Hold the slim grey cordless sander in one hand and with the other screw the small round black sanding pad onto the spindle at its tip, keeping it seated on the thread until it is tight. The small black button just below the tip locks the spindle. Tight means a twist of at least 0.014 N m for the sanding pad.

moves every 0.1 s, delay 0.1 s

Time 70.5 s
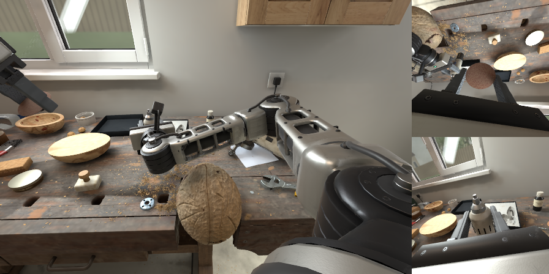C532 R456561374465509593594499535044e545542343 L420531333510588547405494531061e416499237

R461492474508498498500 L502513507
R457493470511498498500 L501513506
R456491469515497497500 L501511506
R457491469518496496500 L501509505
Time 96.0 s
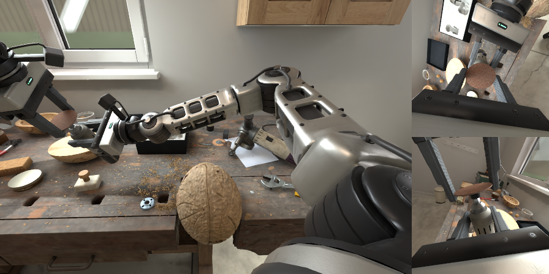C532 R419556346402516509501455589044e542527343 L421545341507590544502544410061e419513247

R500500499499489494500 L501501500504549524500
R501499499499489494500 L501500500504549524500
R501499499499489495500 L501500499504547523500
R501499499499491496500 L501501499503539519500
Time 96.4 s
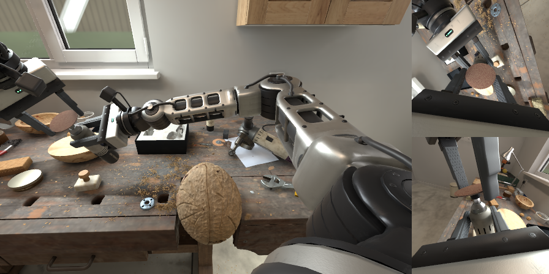C532 R419556346403523494484457589044e543531344 L421545342508589545436539434061e419514247

R500499499499494497500 L500501500502528514508
R500499498499496498500 L500500500501516508500
hold
hold
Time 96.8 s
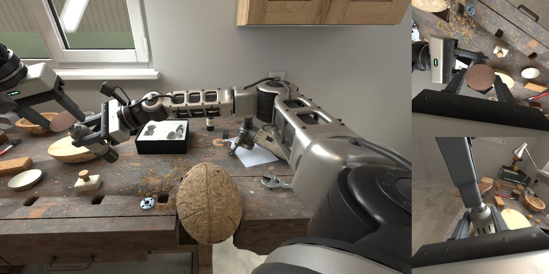C532 R419556346406529482471460587044e542533344 L421545342508589545405520478062e419515247

hold
hold
hold
hold
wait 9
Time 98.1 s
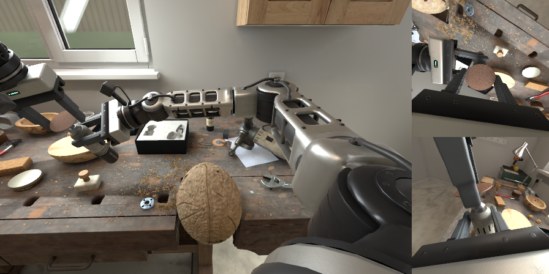C532 R419556346406529482471460587044e542533344 L421545342508589545404520479061e419515247

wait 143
L500499500500501500521
hold
hold
hold
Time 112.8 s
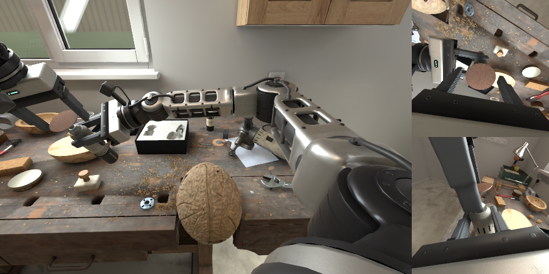C532 R419556345406529481470460587044e541533344 L421545342509589544404520479083e419515248

L500497498
L499488493
L498478486
L496472478
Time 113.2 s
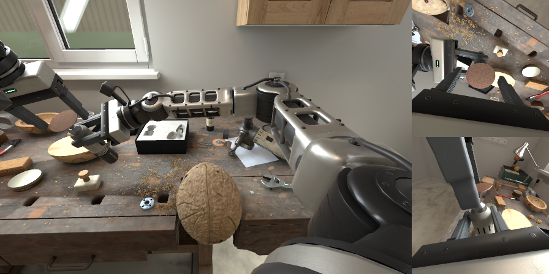C532 R419556345406529481470460587044e541533344 L421543340509589544404520479083e418513246

R502499501500502501500 L494473470
R507500506498509503500 L492479462
R513501512497517505500 L491487459e471493463
R518502516495523506500 L492491464e477494467
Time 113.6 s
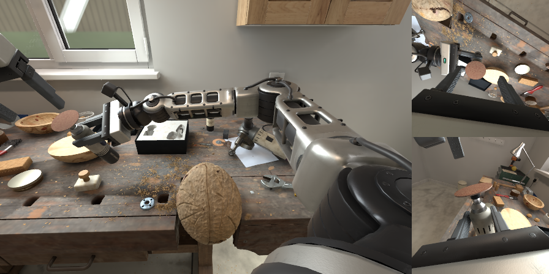C532 R420556347405527486476461589044e543533344 L418532328509589545404520479083e409508236

R522502519494527508500 L494494473
R525503522494529509500 L497498486
R526504524494530509500e506493498
R527505524493531508500e503505500
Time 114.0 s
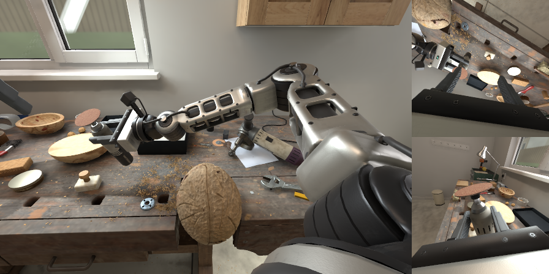C532 R429558354404516522516468593044e550524342 L416530317509589545404520479083e402507226

R528505523493531508500
R529504521494531508500
R529505521494531509500
R529506521494531509500
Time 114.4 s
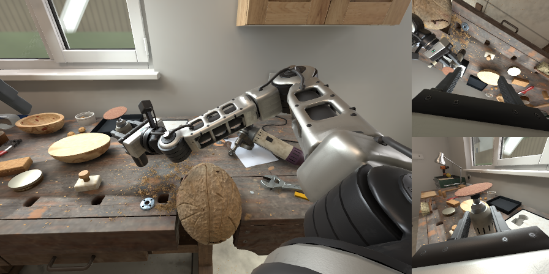C532 R442560364422510561559481578044e550526343 L416530317509589544404520479083e402507226

R529506519494530508500
R528508517494527508500e482506502
R524511514495522507500
R516516510498514504500
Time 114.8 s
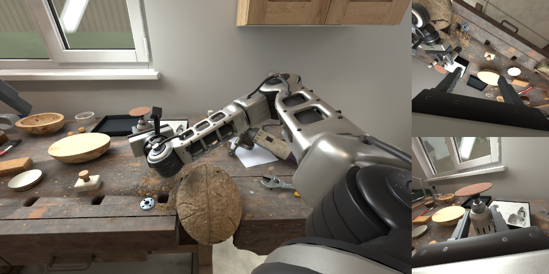C532 R455564372454509588588496547044e543530344 L416530317509589544404520479083e402507226

R509519506
R504515503500501501500
R503509502
hold
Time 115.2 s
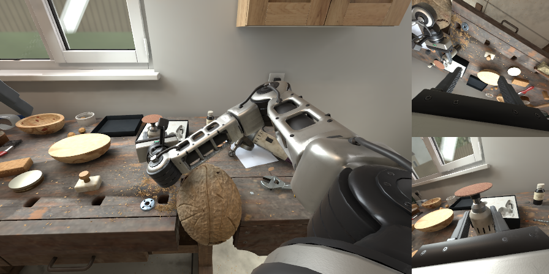C531 R458574375464510593593501536044e539536344 L414532317508589544404520479083e401509226

R500501500
hold
hold
hold
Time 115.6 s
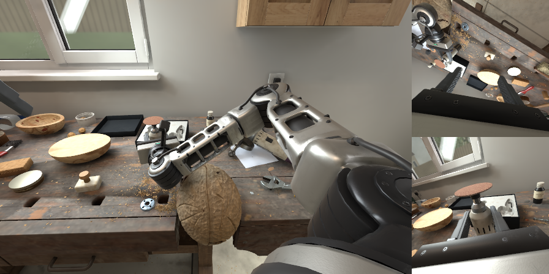C531 R458575376464510593593501536044e539537345 L414532317508589545404520479083e401509226

hold
hold
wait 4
R500500500499500500536
hold
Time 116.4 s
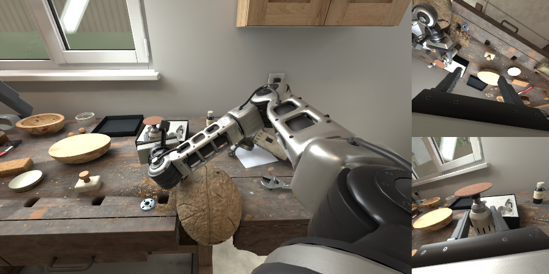C531 R458575376464510593593501536044e539537345 L414532317508589545404520479083e401509226

hold
hold
R502500496
R506498484
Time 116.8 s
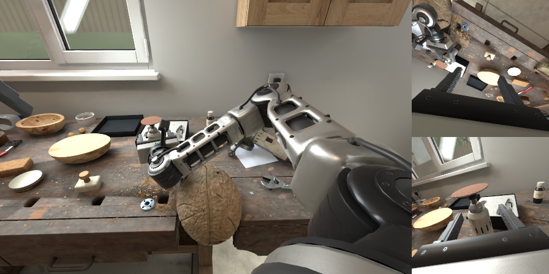C531 R458575376464510593593501536080e539537345 L414532317508589545404520479083e401509226

R511494471
R514486463
R515479462e499493500 Le501500500
R513476468
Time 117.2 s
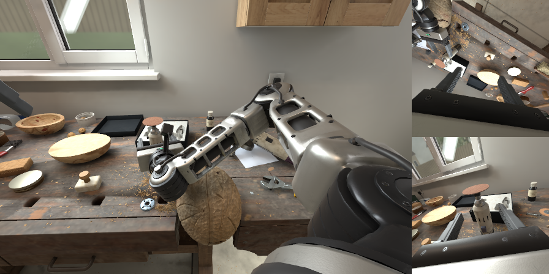C531 R463570363464511593593501536080e541537345 L414532317509589544404520479083e401509226

R509479477
R504488489
R501496497
hold
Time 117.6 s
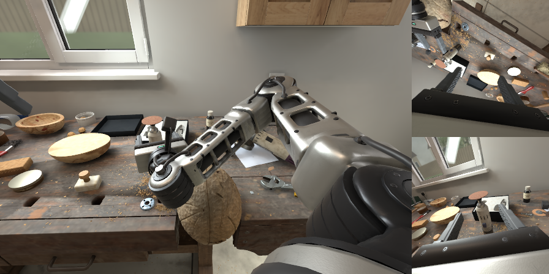C532 R468561354465511593594501535080e542531344 L416530317509589544404520479083e402507226

hold
hold
hold
hold
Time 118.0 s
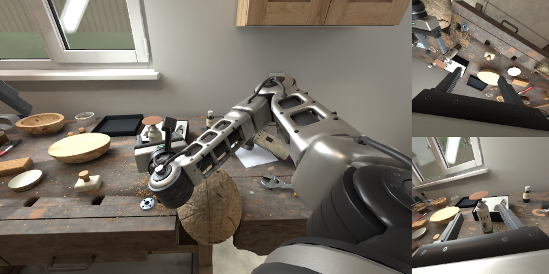C532 R468561354465510593594501535080e542531344 L416530317509589544404520479083e402507226

hold
hold
hold
hold
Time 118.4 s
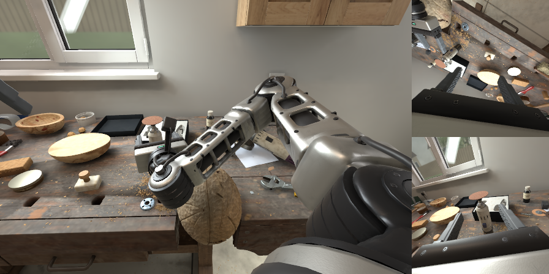C532 R468561354465510593594501535080e542531344 L416530317509589544404520479083e402507226

hold
hold
hold
hold
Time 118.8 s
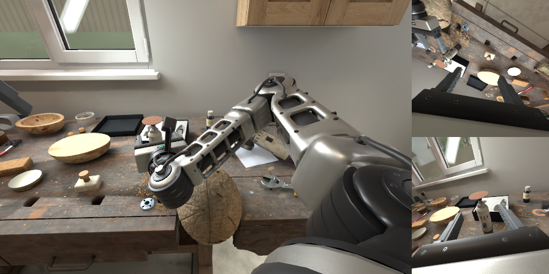C532 R468561354465511593594501535080e542531344 L416530317509589544404520479083e402507226

hold
hold
hold
hold
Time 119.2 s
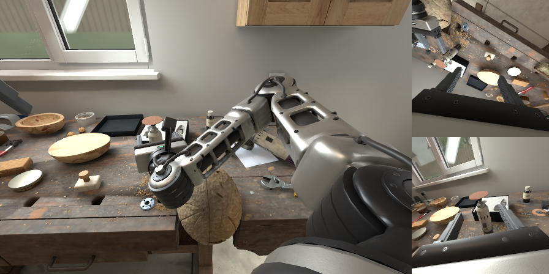C532 R468561354465511593594501535080e542531344 L416530317509589544404520479083e402507226

hold
hold
hold
hold
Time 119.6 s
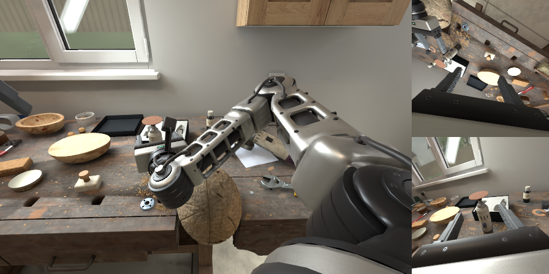C532 R468561354465511593594501535080e542531344 L416530317509589544404520479083e402507226

hold
hold
hold
hold
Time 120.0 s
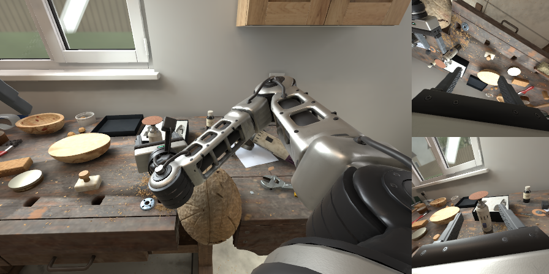C532 R468561354465511593594501535080e542531344 L416530317509589544404520479083e402507226

hold
hold
hold
hold
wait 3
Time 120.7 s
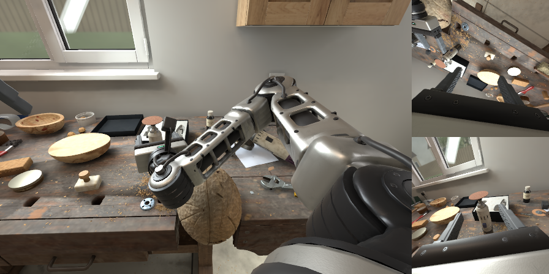C532 R468561354465511593594501535080e542531344 L416530317509589544404520479083e402507226

hold
hold
hold
hold
